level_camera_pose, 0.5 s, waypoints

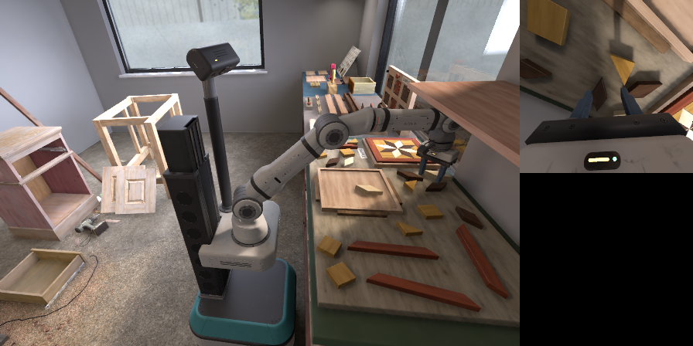R 603 541 774, 9 99 5, -52 0 86, 52. Base. Camera 630, -3 54 84, 100 5 0
R651635444509599505448500586052 B500500500

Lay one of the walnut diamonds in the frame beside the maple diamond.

R662638444510599508437500578052
